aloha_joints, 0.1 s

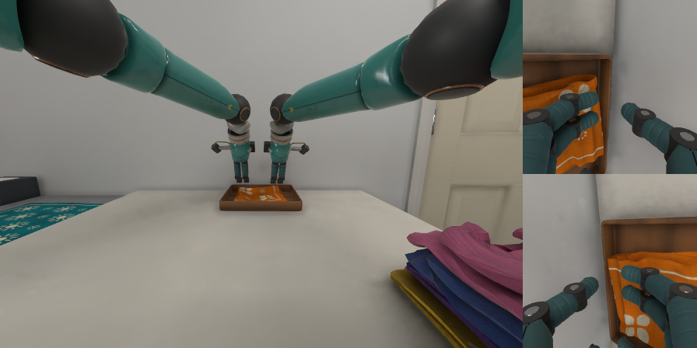R joints 109 22 -72 34 -117 56 42, 806 -48 872, 61 4 -79, -80 1 -61, 23, tips 0 -20 145, 12 20 147, -12 20 147. L joints 115 22 -96 31 -96 49 42, 813 60 874, 62 -1 -79, 79 -1 62, 23, tips 0 20 146, 12 -20 147, -12 -19 147. Torso joints 400. Base. Head 0 10. Camera 191 0 983, 98 0 -17, 0 -100 0
[2.010, 0.391, -1.667, 0.546, -1.671, 0.850, 0.734, 0.18, 0.000, 0.020, 0.146, 0.012, -0.020, 0.147, -0.012, -0.019, 0.147, 1.902, 0.386, -1.252, 0.590, -2.039, 0.978, 0.735, 0.18, 0.000, -0.020, 0.145, 0.012, 0.020, 0.147, -0.012, 0.020, 0.147, 0.400, 0.000, 0.000, 0.000, 0.001, 0.175]

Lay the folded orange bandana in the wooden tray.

[2.034, 0.402, -1.648, 0.550, -1.642, 0.903, 0.702, 0.19, 0.000, 0.022, 0.146, 0.012, -0.021, 0.147, -0.012, -0.021, 0.147, 1.929, 0.388, -1.234, 0.577, -2.001, 1.032, 0.699, 0.20, 0.000, -0.021, 0.145, 0.012, 0.020, 0.147, -0.012, 0.020, 0.147, 0.400, 0.000, 0.000, 0.000, 0.001, 0.175]
